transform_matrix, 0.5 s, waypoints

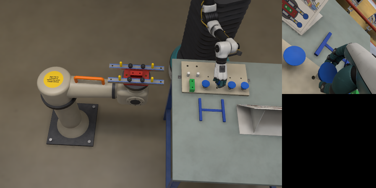R 585 -279 943, 0 0 -100, 97 -26 0, 37, tips 16 21 124, 23 72 125, 6 72 125, -10 40 62, -21 39 56. Base. Camera 1327 -1050 2524, -44 16 -88, 30 95 2
matrix: 0.257 0.966 0.003 0.585 0.966 -0.257 0.001 -0.279 0.002 0.003 -1.000 0.943; gripper: 0.037; thumb: 0.016 0.021 0.124; index: 0.023 0.072 0.125; middle: 0.006 0.072 0.125; ring: -0.010 0.040 0.062; little: -0.021 0.039 0.056
base: 0.000 0.000 0.000

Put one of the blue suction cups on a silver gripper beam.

matrix: 0.352 0.936 -0.002 0.551 0.936 -0.352 -0.004 -0.370 -0.004 0.000 -1.000 0.995; gripper: 0.021; thumb: 0.017 0.048 0.116; index: 0.022 0.058 0.122; middle: 0.005 0.058 0.120; ring: -0.010 0.040 0.058; little: -0.021 0.041 0.052
